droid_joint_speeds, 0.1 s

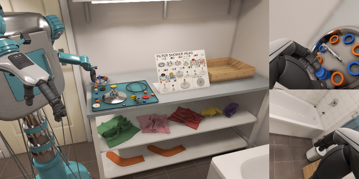R joints 66 32 -34 107 43 -109 39, 524 -216 1229, 0 0 -100, 100 0 0, 96, tips 15 -12 123, 21 106 124, 4 106 125. L joints -52 7 53 99 8 -58 81, -95 621 839, 0 0 -100, 45 -90 0, 25, tips 15 -26 124, 24 -66 126, 6 -67 125. Torso joints 431. Base. Camera 898 -427 1465, -43 77 -47, 88 48 -3

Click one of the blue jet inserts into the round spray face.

[0.00, -0.01, 0.00, 0.00, 0.00, 0.00, 0.00, 0.00, 0.000, 0.000, 0.000, 0.000, 0.000, 0.000, 0.000, 0.000, 0.000, 0.09, 0.00, -0.04, -0.14, -0.08, 0.09, 0.01, 0.74, 0.000, 0.000, 0.000, 0.000, 0.000, 0.000, 0.000, 0.000, 0.000, 0.000, 0.000, 0.000, 0.00]
